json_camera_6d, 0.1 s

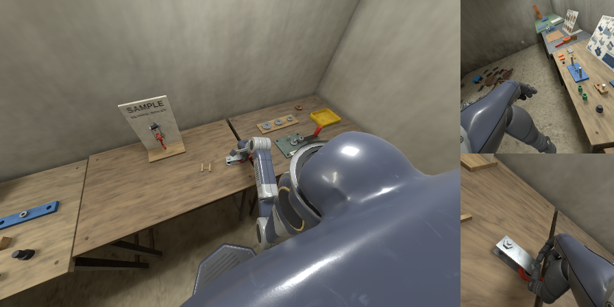R 64 15 822, 0 61 79, -33 -75 58, 6, tips 18 32 106, 18 61 108, 7 44 65, -10 41 58, -21 40 53. L -569 264 167, -21 46 86, 82 -40 42, 96, tips 15 12 123, 21 -106 124, 4 -106 125, -13 -107 122, -28 -104 102. Base. Head -36 53. Camera 1524, 0 -61 -80
{"right": {"position": [0.064, 0.015, 0.822], "rotation": [-0.945, 0.257, -0.201, -0.326, -0.749, 0.577], "gripper": 0.006, "thumb": [0.018, 0.032, 0.106], "index": [0.018, 0.061, 0.108], "middle": [0.007, 0.044, 0.065], "ring": [-0.010, 0.041, 0.058], "little": [-0.021, 0.040, 0.053]}, "left": {"position": [-0.569, 0.264, 0.167], "rotation": [-0.536, -0.792, 0.293, 0.817, -0.399, 0.416], "gripper": 0.096, "thumb": [0.015, 0.012, 0.123], "index": [0.021, -0.106, 0.124], "middle": [0.004, -0.106, 0.125], "ring": [-0.013, -0.107, 0.122], "little": [-0.028, -0.104, 0.102]}, "base": [0.000, 0.000, 0.000], "head": [-0.635, 0.920]}

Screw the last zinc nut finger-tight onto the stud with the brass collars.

{"right": {"position": [0.063, 0.015, 0.822], "rotation": [-0.999, -0.041, 0.030, 0.051, -0.794, 0.605], "gripper": 0.000, "thumb": [0.018, 0.034, 0.105], "index": [0.019, 0.056, 0.106], "middle": [0.007, 0.045, 0.064], "ring": [-0.011, 0.042, 0.058], "little": [-0.021, 0.040, 0.053]}, "left": {"position": [-0.569, 0.264, 0.167], "rotation": [-0.536, -0.792, 0.293, 0.817, -0.399, 0.416], "gripper": 0.096, "thumb": [0.015, 0.012, 0.123], "index": [0.021, -0.106, 0.124], "middle": [0.004, -0.106, 0.125], "ring": [-0.013, -0.107, 0.122], "little": [-0.028, -0.104, 0.102]}, "base": [0.000, 0.000, 0.000], "head": [-0.634, 0.920]}
